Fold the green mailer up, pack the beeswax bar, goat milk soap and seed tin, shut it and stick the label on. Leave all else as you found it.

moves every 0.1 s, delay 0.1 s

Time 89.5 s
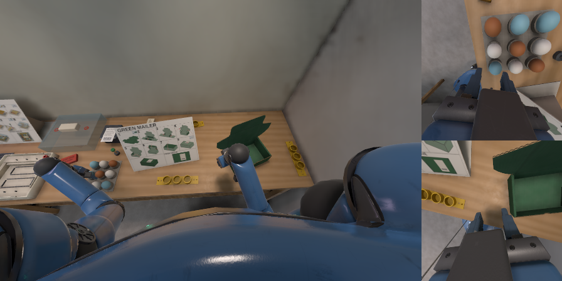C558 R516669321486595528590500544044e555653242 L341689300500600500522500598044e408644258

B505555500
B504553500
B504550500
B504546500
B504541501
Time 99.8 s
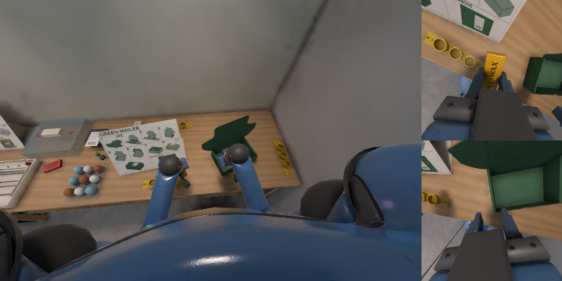C558 R516669321486595528590500544044e557653242 L461672314495595531591491540035e443654228

B498462497
B498468498
B498474499
B499481499
B499488499
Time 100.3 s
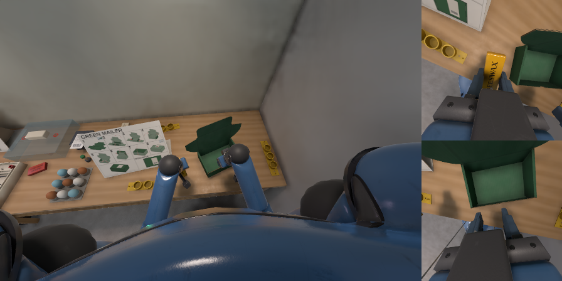C558 R516669321486595528590500544044e555653242 L461672314495595531591491540035e441654228

hold
hold
hold
hold
hold
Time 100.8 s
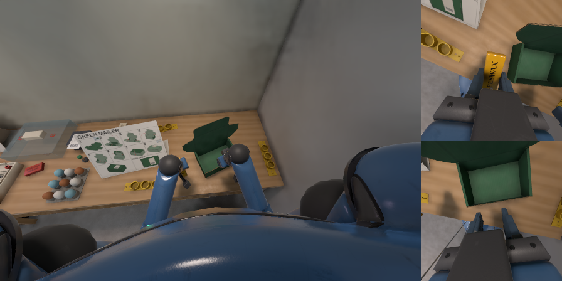C558 R517669321486595528590500544044e556653242 L462672314496595531591491540035e442654228

hold
hold
hold
hold
hold
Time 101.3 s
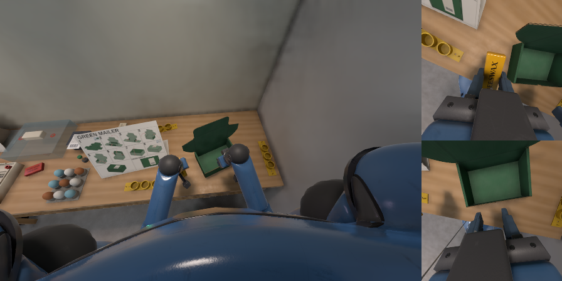C558 R516669321486595528590500544044e555653242 L461672314495595531591491540035e441654228

R516504515499500499500 L517507512497500499500
R533508529498500499500 L536513525494499499500
R540510536498500499500 L543516531492499499500
R540510537498500499500 L543516531492500498500
R539509536498500499500 L542515530493500498500
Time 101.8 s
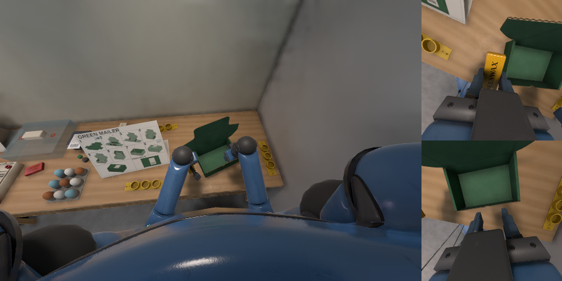C558 R530672333487596526590500544044e551654250 L476678324496597522591494542035e449653247

R538509534498500498500 L541514528493500498500
R538508533498501498500 L541514527492499498500
R538508534498501498500 L541515528492499498500
R539509536498500498500 L541519529493500498500
R539510536497500498500 L538524527493500498500
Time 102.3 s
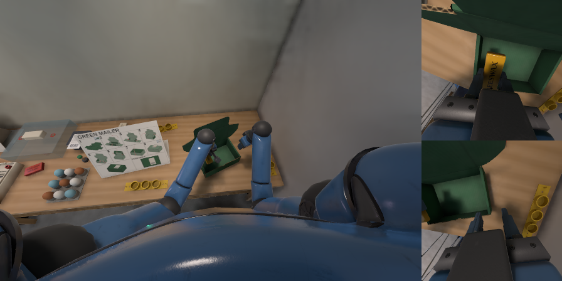C558 R551676352489597521590500544044e553652269 L499686340498600508590498543035e463645270

R539509535 L529534521495500499500
R535507532498500498500 L519544513497499499500
R521504519 L509551506
R507501506 L501551501500500499500
L498538499
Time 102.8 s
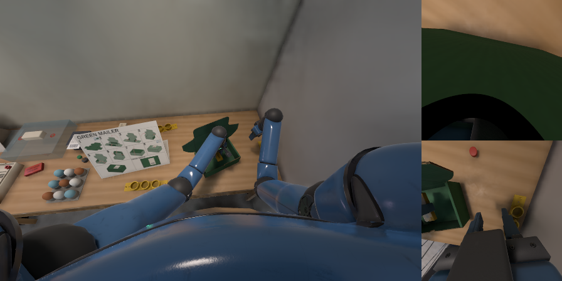C558 R567680366491598517590501544044e557648282 L510707347499600500590501544035e470638280

L499521499
R499501499 L499510500
hold
hold
hold
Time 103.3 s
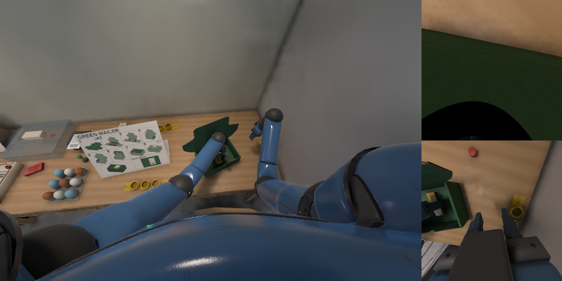C558 R567679366492598517590500544044e557649282 L510715348500600500590500544035e471638281

hold
hold
R500501500
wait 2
R501480504506505501500 L500501499500500500510
R502458507511510502500 L500500499
R503450507513511502500 L500494500
R503450507513511502500 L500485500
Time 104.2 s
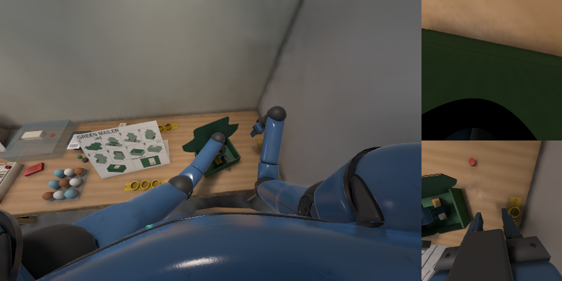C558 R568667368492595529594497535044e557648282 L510715347500600500590500544042e470638280

R503451507514511502500 L501472500
R503451507514511502500 L501461501
R503451507515511502500 L500456501
R503450508515512502500 L498456500500501500500
R503450508515511502500 L494459498504506500500
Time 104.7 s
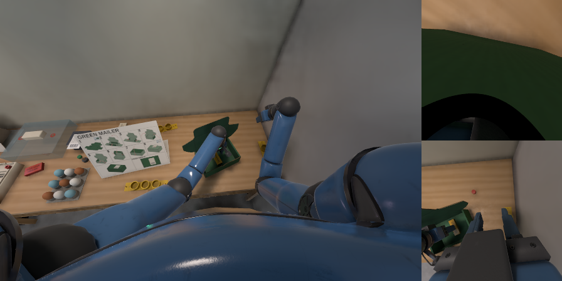C558 R570640372498584555599494513044e558647285 L510696348500600501590499544045e469640278

R503450507515511502500 L488463497508510501500
R503450506515511502500 L485466497510513501500
R503450506515511502500 L486465497510513501500
R504450507515511502500 L486465497510513501500
R504453506513510502500 L486465498511514501500
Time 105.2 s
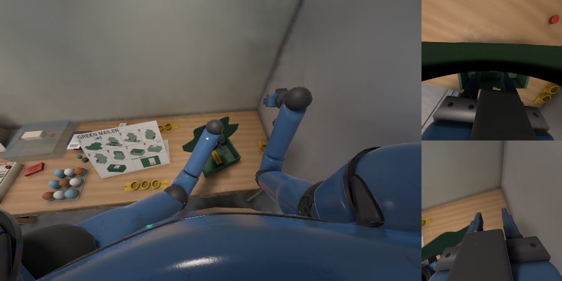C558 R572611376509565575599497490044e559643294 L504675346501599517597494524045e464645271

R503472504508506501500 L486466498512514500500
R501492502 L486466498513513500500
L486465497514513500500
L487464497514513500500
L487465497514513500500
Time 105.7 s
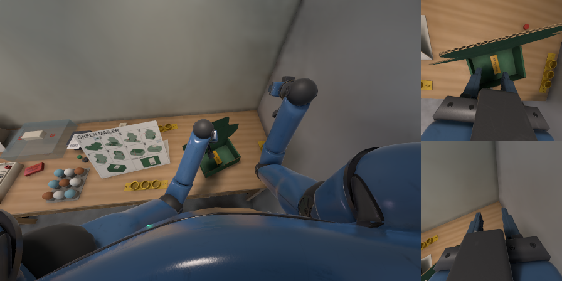C558 R572601377514558580599500483044e559641298 L496655345509592539600492497045e459648264

L486465497514513500500
L487465497514512501500
L487465497514512501500
R500501499 L487464497514512500500
L488466497513511500500
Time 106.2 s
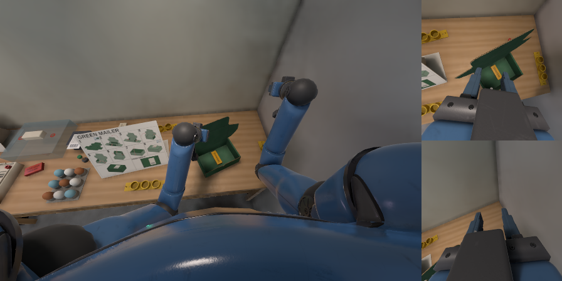C558 R572601377514558580599500483044e559641298 L489635343521579558596496471045e455650261

L493480497509507501500
L498495499
hold
hold
hold
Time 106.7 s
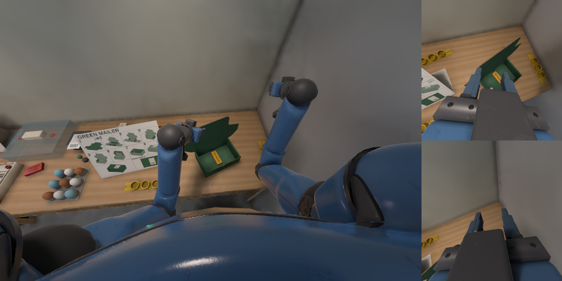C558 R572601377514558580599500483044e559641298 L486627342525572564593501463045e454650261

hold
B500502501
B501509503
B503520507
R496500500 B505531511
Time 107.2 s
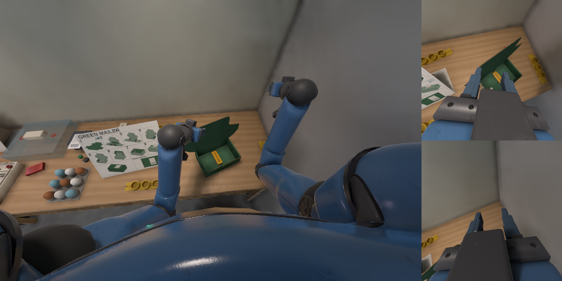C558 R572601377514558580599500483044e555641298 L486627342525572564593501463045e450650260

B506540514
B507548516
B507555519
B508560521
B508563522
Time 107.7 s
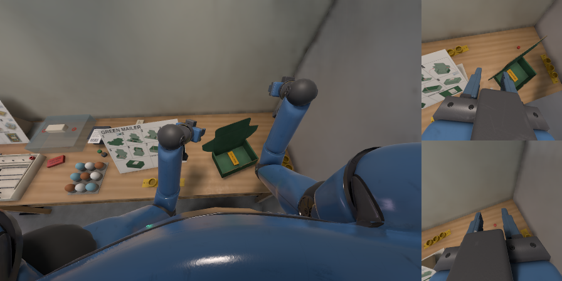C558 R572601377514558580599500483044e554641298 L486627342525572564593501463045e450650260

B508565523
B508566523
B508564523
B508561522
B508556520
